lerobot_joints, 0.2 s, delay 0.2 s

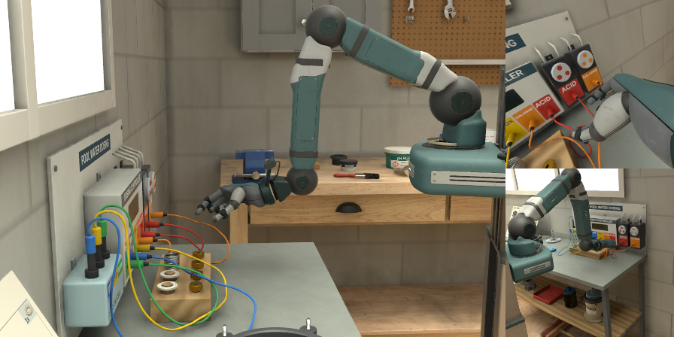R joints -12 54 123 -68 72, 611 159 119, 55 71 -44, 80 -60 3, 35, tips 15 11 124, 15 80 125, 6 43 74. Torso joints 757. Base. Camera 167 1483 463, 24 -96 -17, -97 -24 0
{"j1.pos": -12.4, "j2.pos": 54.5, "j3.pos": 123.0, "j4.pos": -67.8, "j5.pos": 72.0, "grip.pos": 37, "thumb_x.pos": 15.1, "thumb_y.pos": 11.2, "thumb_z.pos": 124.5, "index_x.pos": 15.1, "index_y.pos": 80.0, "index_z.pos": 125.2, "middle_x.pos": 6.4, "middle_y.pos": 43.2, "middle_z.pos": 74.0, "t1.pos": 757.5, "forward.pos": 0.0, "left.pos": 0.0, "turn_left.pos": 0.0}

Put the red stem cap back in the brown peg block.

{"j1.pos": -12.4, "j2.pos": 54.5, "j3.pos": 123.0, "j4.pos": -67.8, "j5.pos": 72.0, "grip.pos": 13, "thumb_x.pos": 15.0, "thumb_y.pos": 27.0, "thumb_z.pos": 124.5, "index_x.pos": 15.1, "index_y.pos": 62.0, "index_z.pos": 125.2, "middle_x.pos": 6.4, "middle_y.pos": 43.2, "middle_z.pos": 74.1, "t1.pos": 757.5, "forward.pos": 0.0, "left.pos": 0.0, "turn_left.pos": 0.0}
